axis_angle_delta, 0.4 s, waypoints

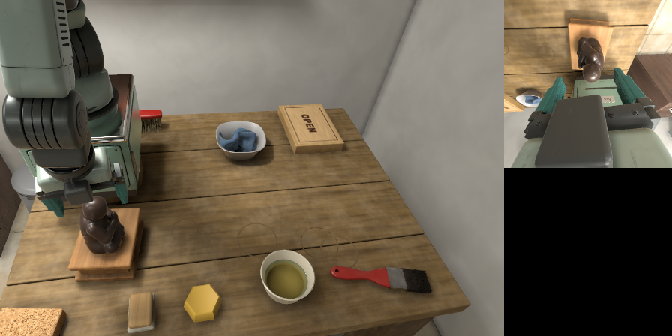R 46 -268 213, -4 25 -97, -99 -17 -1, 94. Camera 211 -693 692, 19 69 -70, 98 -19 9

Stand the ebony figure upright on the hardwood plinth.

position: 4.3 -1.2 3.1; rotation: 0.74 0.64 0.18 0.3
